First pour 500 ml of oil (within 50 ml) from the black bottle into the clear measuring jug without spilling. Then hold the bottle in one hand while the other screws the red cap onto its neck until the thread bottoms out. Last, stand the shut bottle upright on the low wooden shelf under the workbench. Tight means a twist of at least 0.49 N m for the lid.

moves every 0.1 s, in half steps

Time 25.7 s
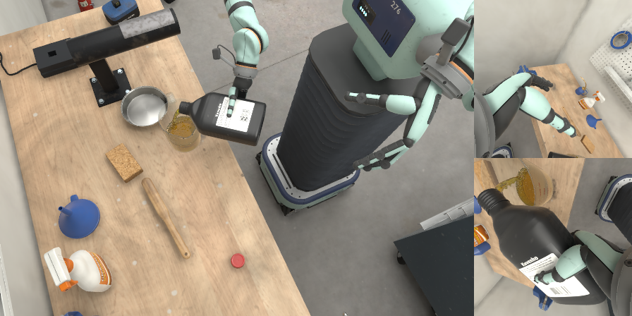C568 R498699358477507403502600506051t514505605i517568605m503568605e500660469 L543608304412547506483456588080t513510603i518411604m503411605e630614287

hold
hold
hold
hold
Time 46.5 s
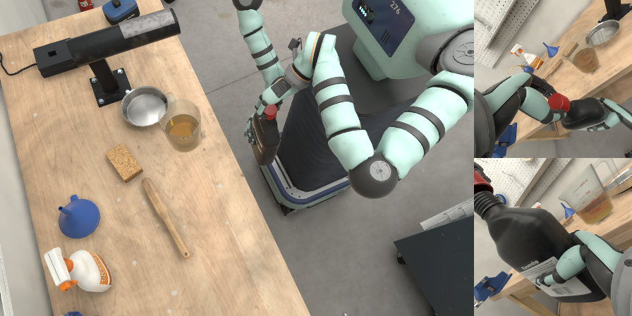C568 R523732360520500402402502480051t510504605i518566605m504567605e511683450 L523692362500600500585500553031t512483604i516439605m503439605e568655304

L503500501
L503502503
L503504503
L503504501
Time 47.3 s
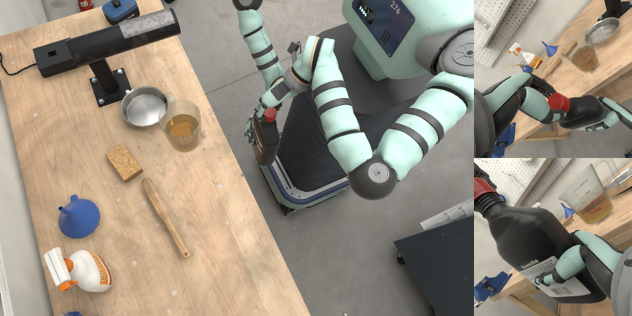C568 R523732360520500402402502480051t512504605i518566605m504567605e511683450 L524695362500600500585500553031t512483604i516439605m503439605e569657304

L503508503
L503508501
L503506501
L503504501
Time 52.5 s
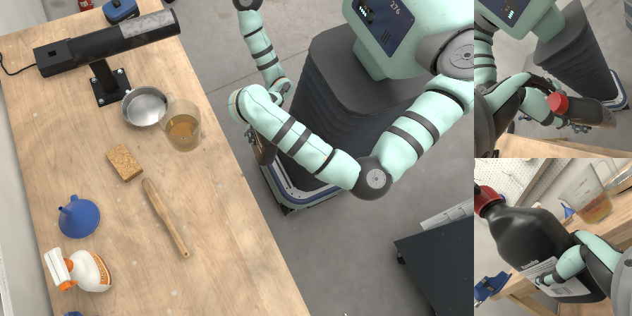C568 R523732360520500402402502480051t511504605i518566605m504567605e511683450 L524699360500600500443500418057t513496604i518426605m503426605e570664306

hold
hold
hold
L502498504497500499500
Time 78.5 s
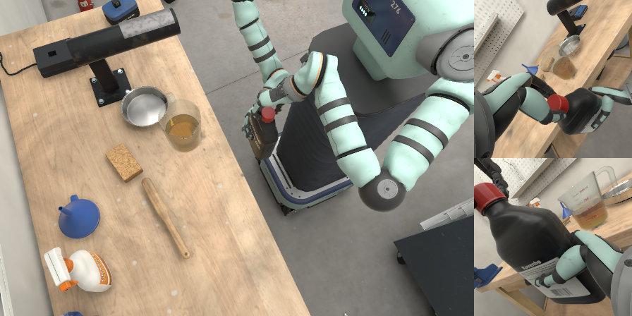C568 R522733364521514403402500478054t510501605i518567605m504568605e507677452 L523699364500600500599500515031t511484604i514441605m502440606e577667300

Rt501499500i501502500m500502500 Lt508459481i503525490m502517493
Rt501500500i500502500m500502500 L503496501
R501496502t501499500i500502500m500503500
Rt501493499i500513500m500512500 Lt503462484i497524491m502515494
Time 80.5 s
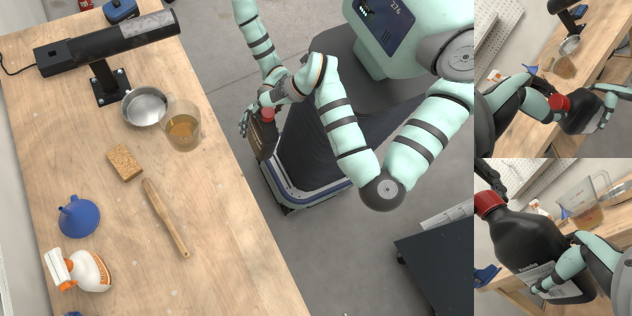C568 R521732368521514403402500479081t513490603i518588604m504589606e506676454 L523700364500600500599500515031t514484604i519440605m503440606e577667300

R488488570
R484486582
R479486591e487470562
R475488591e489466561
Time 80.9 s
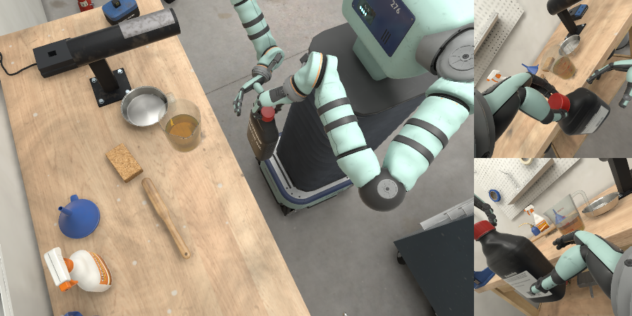C568 R516730387521514403402500479081t513490603i518588604m504589605e503671467 L523700364500600500599500515031t514484604i519440605m503440606e577667300

R470490590e498474572
R466494590e507480590 Lt500470490m501512495
R463496589e515482589
R459496589e519480583
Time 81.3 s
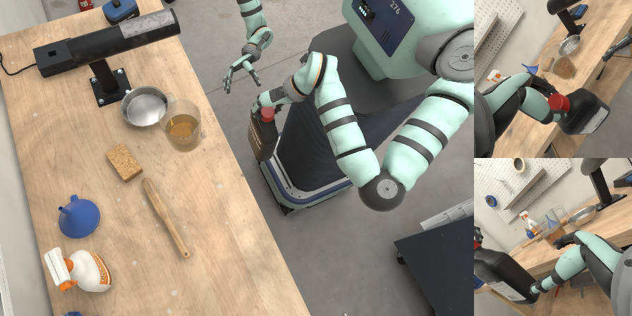C568 R507729406521514403402500479081t513490603i518588604m504589605e504665486 L523700364500600500599500515031t513484604i519440605m503440606e577667300

R458498587e521480571
R462498581e523486562
R464496571
R473498555
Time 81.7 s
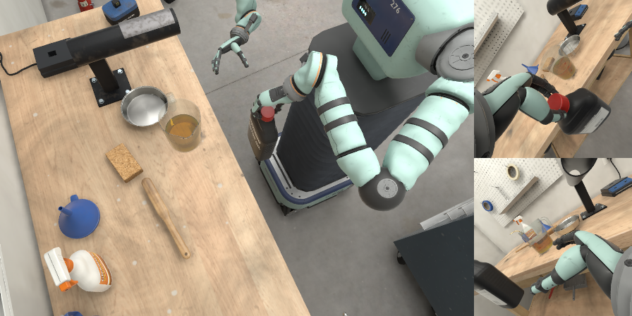C568 R498729424521514403402500479081t513490603i518588604m504589605e508661500 L523700364500600500599500515031t512484604i519440605m503440606e577667300

R481498538
R489498522
R497496508
R503496501 Lt504470490m501513495
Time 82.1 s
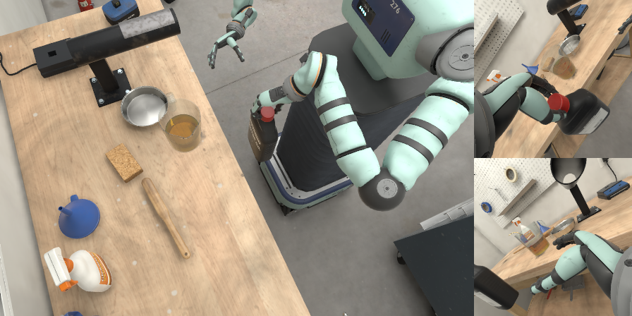C568 R496729428521514403402500479081t513490603i518588604m504589605e509659503 L523700364500600500599500515031t512484604i519440605m503440606e577667300

hold
hold
hold
hold
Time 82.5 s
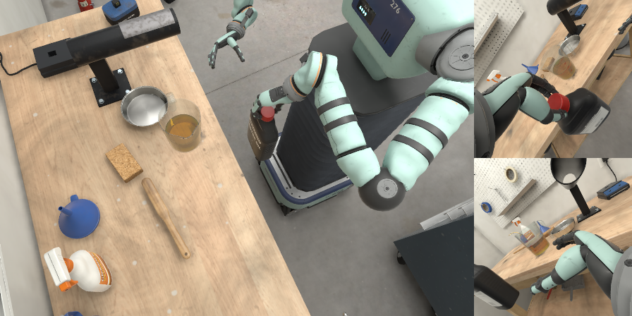C568 R496729428521514403402500479081t513490603i518588604m504589605e509659503 L523700364500600500599500515031t513484604i519440605m503440606e577667300

hold
R503496497
hold
hold
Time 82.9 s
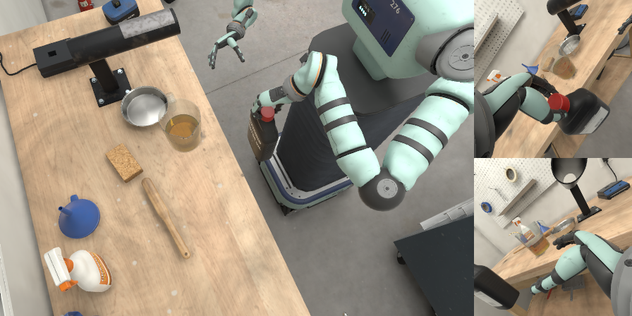C568 R496729427521514403402500479081t513490603i518588604m504589605e509659503 L523700364500600500599500515031t513484604i519440605m503440606e577667300

hold
hold
hold
hold
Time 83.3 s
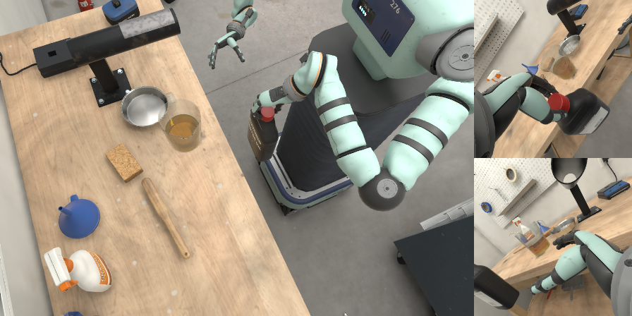C568 R496729427521514403402500479081t513490603i518588604m504589605e509659503 L523700364500600500599500515031t513484604i519440605m503440606e577667300

hold
hold
hold
hold
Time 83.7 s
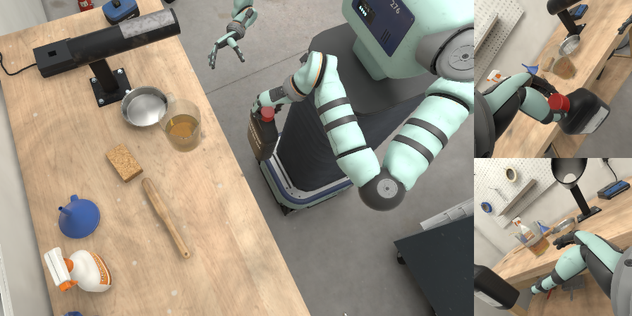C568 R496729427521514403402500479081t513490603i518588604m504589605e509659503 L523700364500600500599500515031t513484604i519440605m503440606e577667300

hold
hold
hold
hold
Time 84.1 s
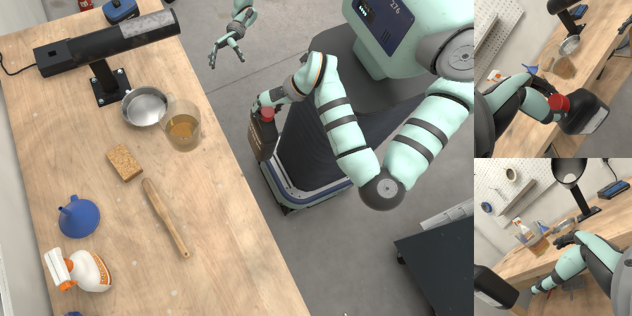C568 R496729427521514403402500479081t513490603i518588604m504589605e509659503 L523700364500600500599500515031t513484604i519440605m503440606e577667300

hold
hold
hold
hold
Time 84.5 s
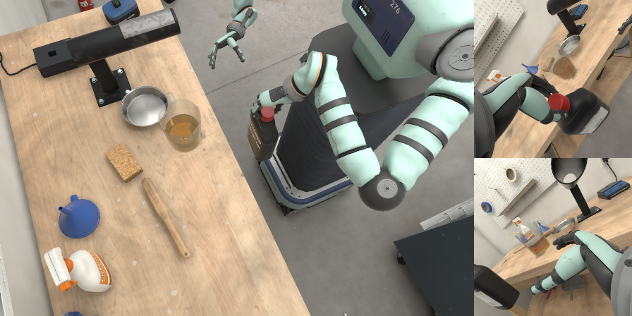C568 R496729427521514403402500479081t513490603i518588604m504589605e509659503 L523700364500600500599500515031t513484604i519440605m503440606e577667300

hold
hold
hold
hold
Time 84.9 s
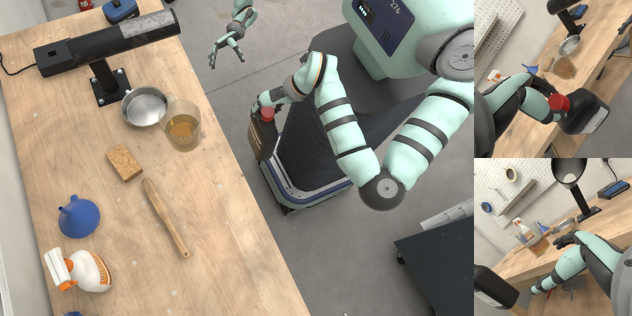C568 R496729427521514403402500479081t513490603i518588604m504589605e509659503 L523700364500600500599500515031t513484604i519440605m503440606e577667300

hold
hold
hold
hold
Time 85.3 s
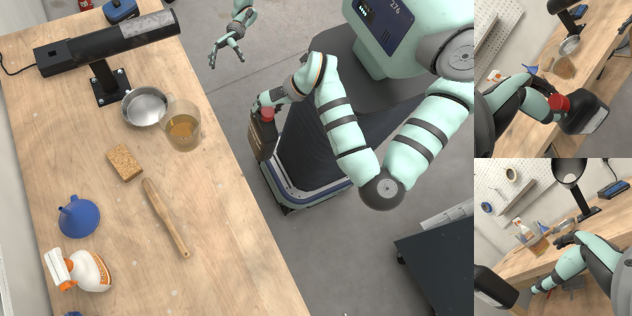C568 R496729427521514403402500479081t513490603i518588604m504589605e509659503 L523700364500600500599500515031t513484604i519440605m503440606e577667300

hold
hold
hold
hold
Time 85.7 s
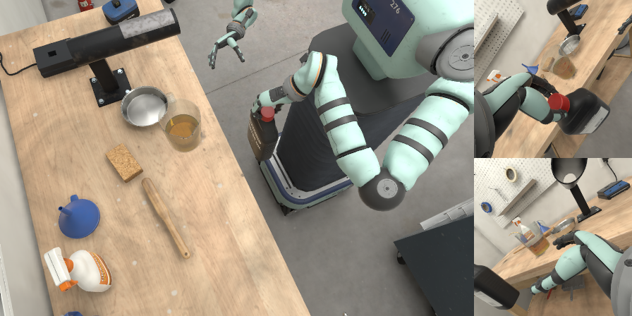C568 R496729427521514403402500479081t513490603i518588604m504589605e509659503 L523700364500600500599500515031t513484604i519440605m503440606e577667300

hold
hold
hold
Lt504470490i498520493
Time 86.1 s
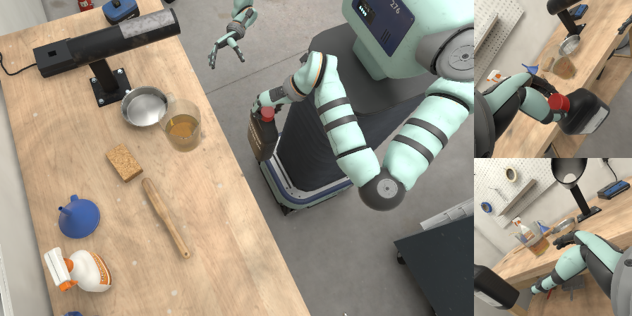C568 R496729427521514403402500479081t513490603i518588604m504589605e509659503 L523700364500600500599500515031t513484604i519440605m503440606e577667300

hold
hold
hold
hold
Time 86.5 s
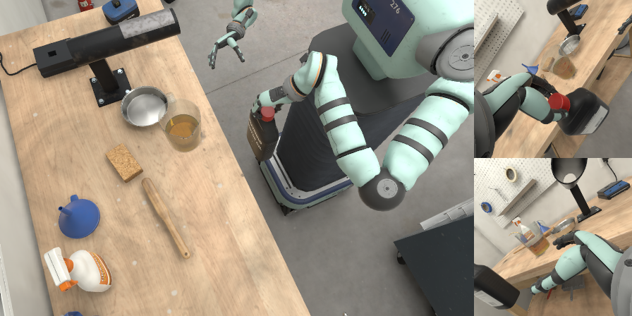C568 R496729427521514403402500479081t513490603i518588604m504589605e509659503 L523700364500600500599500515031t515484604i518440605m503440605e577667300

hold
hold
hold
hold
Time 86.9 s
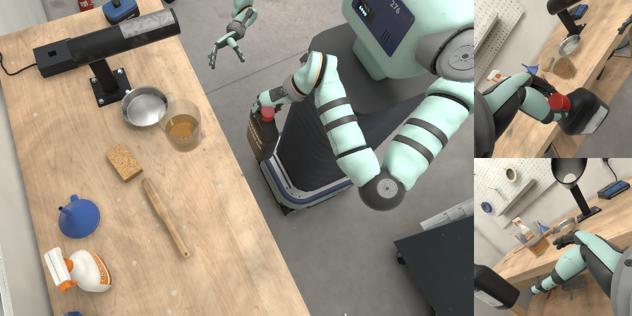C568 R496729427521514403402500479081t513490603i518588604m504589605e509659503 L523700364500600500599500515031t515484604i518440605m503440605e577667300

Lt501470490
hold
hold
hold
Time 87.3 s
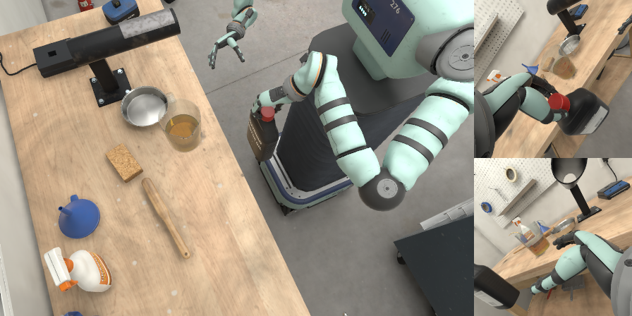C568 R496729427521514403402500479081t513490603i518588604m504589605e509659503 L523700364500600500599500515031t514484604i518440605m503440605e577667300

hold
hold
hold
hold
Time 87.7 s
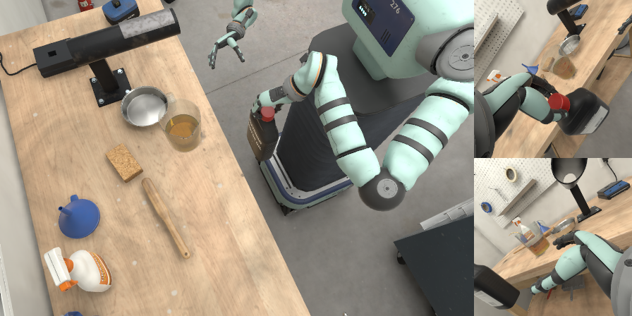C568 R496729427521514403402500479081t513490603i518588604m504589605e509659503 L523700364500600500599500515031t514484604i518440605m503440605e577667300

hold
hold
hold
hold
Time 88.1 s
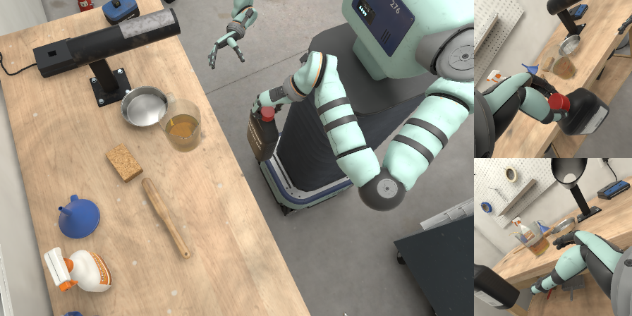C568 R496729427521514403402500479081t513490603i518588604m504589605e509659503 L523700364500600500599500515031t514484604i518440605m503440605e577667300

hold
hold
Lt500470490m502512496
hold
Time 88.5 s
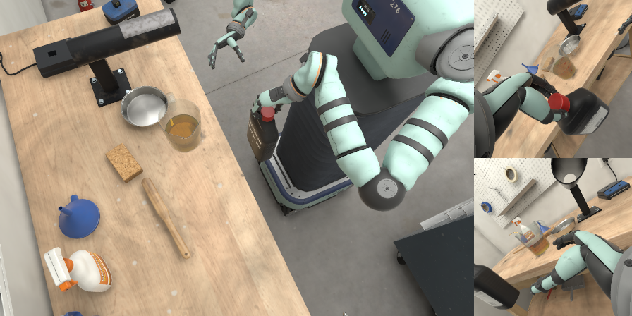C568 R496729427521514403402500479081t513490603i518588604m504589605e509659503 L523700364500600500599500515031t514484604i518441605m504440605e577667300

hold
hold
hold
hold
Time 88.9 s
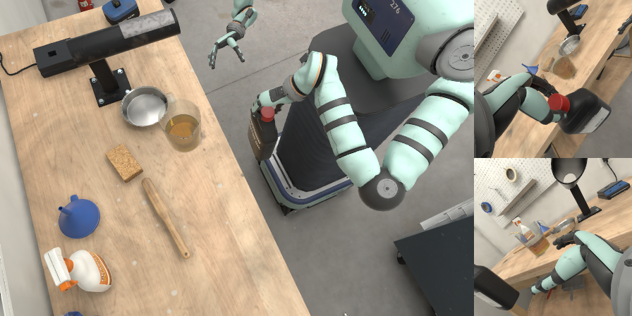C568 R496729427521514403402500479081t513490603i518588604m504589605e509659503 L523700364500600500599500515031t512484604i518441605m504440606e577667300

hold
Lt504470490
hold
hold
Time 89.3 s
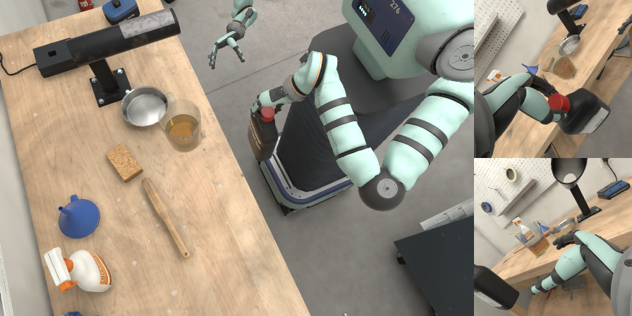C568 R496729427521514403402500479081t513490603i518588604m504589605e509659503 L523700364500600500599500515031t513484604i518441605m504440606e577667300

hold
hold
hold
hold
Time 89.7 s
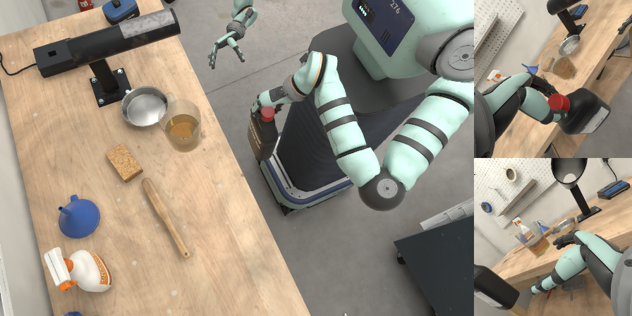C568 R496729427521514403402500479081t513490603i518588604m504589605e509659503 L523700364500600500599500515031t513484604i518441605m504440606e577667300

hold
hold
hold
hold
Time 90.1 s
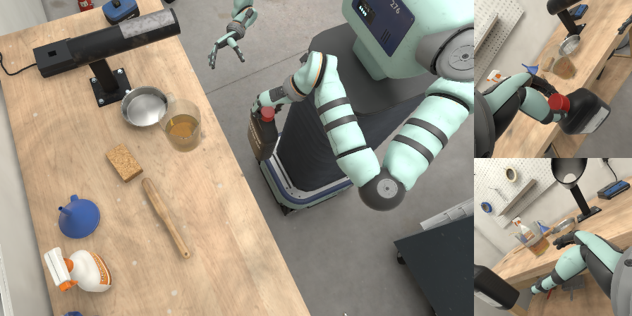C568 R496729427521514403402500479081t513490603i518588604m504589605e509659503 L523700364500600500599500515031t513484604i518441605m504440606e577667300

hold
hold
hold
hold
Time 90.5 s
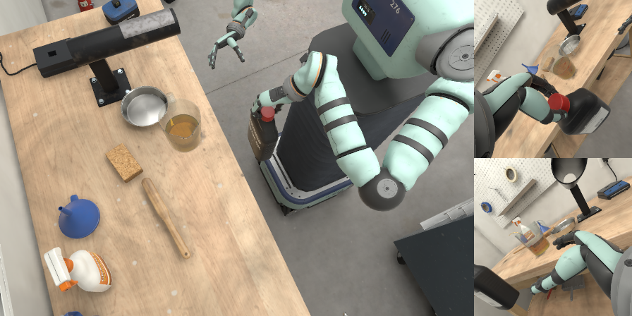C568 R496729427521514403402500479081t513490603i518588604m504589605e509659503 L523700364500600500599500515031t513484604i518441605m504440606e577667300

Lt504469490
hold
hold
hold
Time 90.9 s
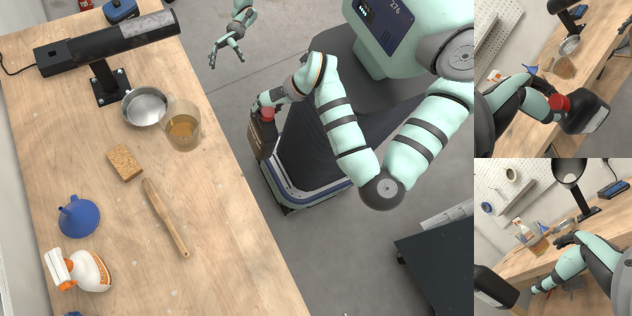C568 R496729427521514403402500479081t513490603i518588604m504589605e509659503 L523700364500600500599500515031t514484604i518441605m504440606e577667300

hold
hold
hold
hold
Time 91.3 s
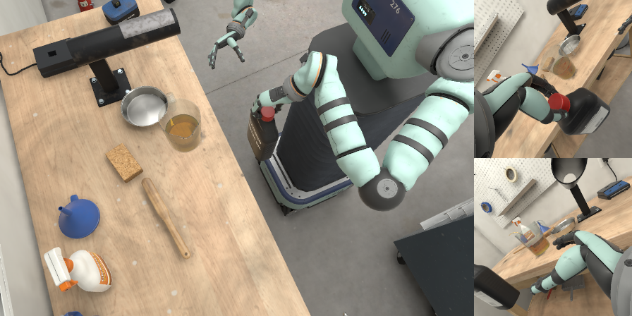C568 R496729427521514403402500479081t513490603i518588604m504589605e509659503 L523700364500600500599500515031t514484604i518441605m504440606e577667300

hold
hold
hold
hold
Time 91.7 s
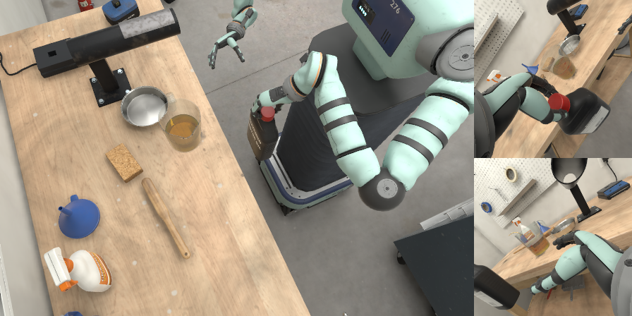C568 R496729427521514403402500479081t513490603i518588604m504589605e509659503 L523700364500600500599500515031t514484604i518441605m504440606e577667300

hold
hold
hold
hold
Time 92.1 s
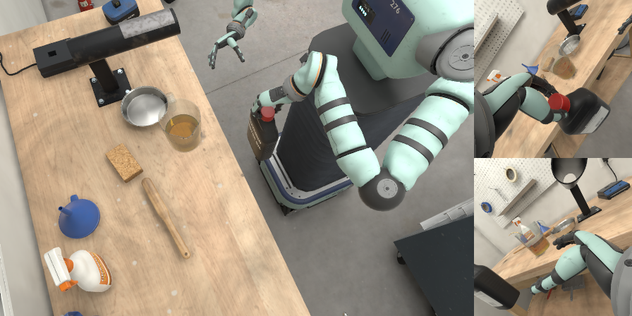C568 R496729427521514403402500479081t513490603i518588604m504589605e509659503 L523700364500600500599500515031t514484604i518441605m504440606e577667300

hold
hold
hold
L509512490
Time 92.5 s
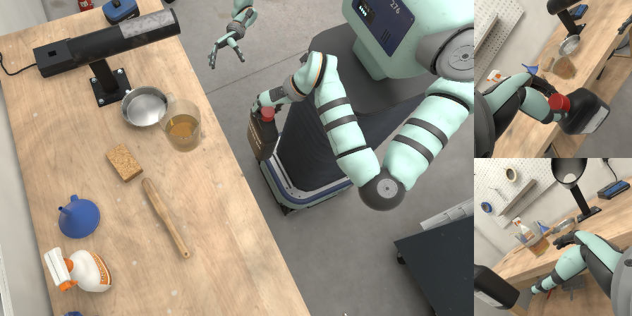C568 R496729427521514403402500479081t513490603i518588604m504589605e509659503 L523700364500600500599500515031t514484604i518441605m504440606e577667300

L512534478500498500500
L516554465
L518568456500496500500
L521576450500496500500
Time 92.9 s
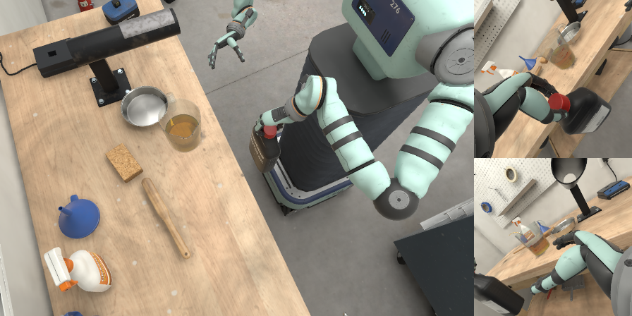C568 R496729427521514403402500479081t513490603i518588604m504589605e509659503 L526714356501600500598499518031t514484605i518441605m504440606e587674297

R502498499 L522580450499496498500
L522582448t503467488i498521492
L522582448500496500500t504463486i498523492m500514495
L522584450t503467488i498521493m500513495
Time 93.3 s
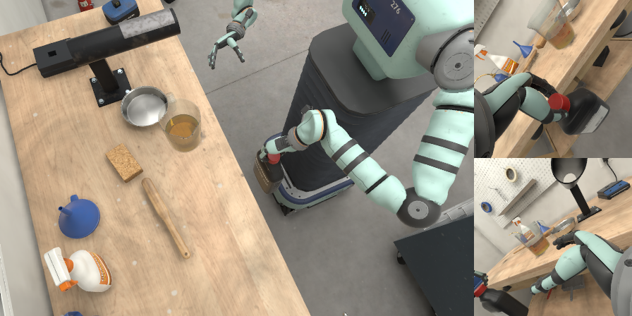C568 R496729427521514403402500479081t513490603i518588604m504589605e509659503 L531734344502600500598498520031t515484604i517441605m504440606e601680294

L522584450500496500500t503464486i499523492m501514495
L522582448500496500500t503460483i500525490m501516494
L520580448498496501500t503459481i500526489m501516493e532512500
L519574453498496501500i498527489e524510501
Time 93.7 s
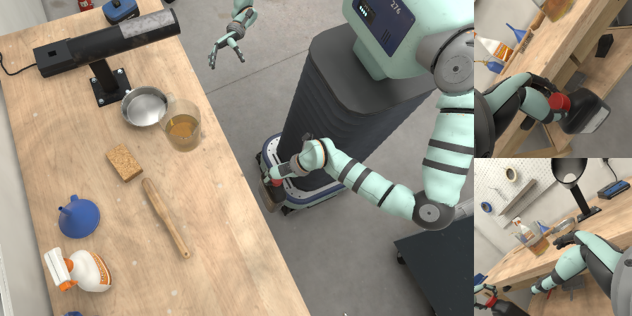C568 R496729427521514403402500479081t513490603i518588604m504589605e509659503 L535753333502600499597498523030t514484604i524442605m504440606e611684294

L518564460500496500500i495528487
L512544471t505465487i493524490m500514495
L509528481500498500500t505466488i496522492
L505512491t504469489i499518494m501513495
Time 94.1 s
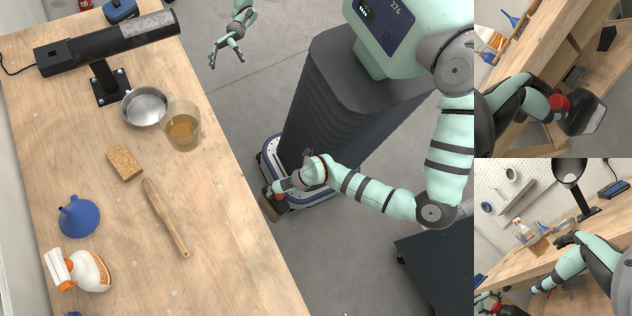C568 R496729427521514403402500479081t513490603i518588604m504589605e509659503 L537764327503600499597497525031t516485605i515441605m504441605e614687295

Li501516495
L503494501t500469489i501517495m501511496
Lt499469490
hold
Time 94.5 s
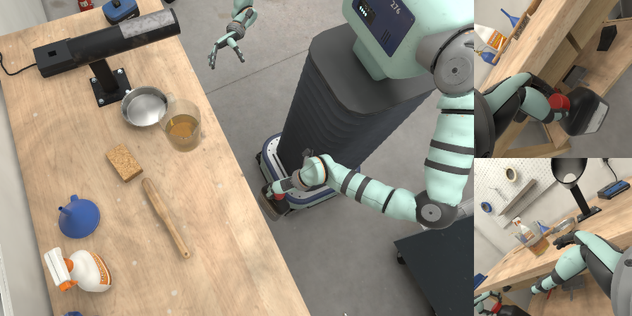C568 R496729427521514403402500479081t513490603i518588604m504589605e509659503 L537764327503600499597497525031t516484604i515440605m504440606e615687295

hold
hold
L500492500
Lt498469490
